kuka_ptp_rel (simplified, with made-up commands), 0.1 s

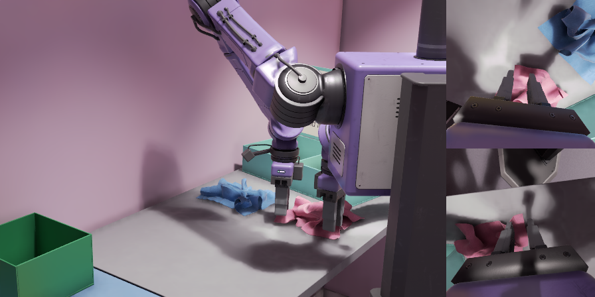R joints 86 -8 72 107 -73 -88 88, 233 120 41, -1 0 -100, -81 58 0, 29. L joints 135 34 14 137 -81 -39 -17, 326 225 42, -1 0 -100, 97 -26 -1, 31. Torso joints 759. Base. Camera -1114 455 625, 96 -6 -29, -5 -100 2

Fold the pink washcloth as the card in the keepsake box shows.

R: PTP_REL {A1 -0.46, A2 -0.31, A3 -0.57, A4 -0.59, A5 -0.65, A6 0.53, A7 -0.27}
L: PTP_REL {A1 -1.03, A2 -0.33, A3 -0.08, A4 -0.15, A5 -2.73, A6 0.75, A7 2.09}
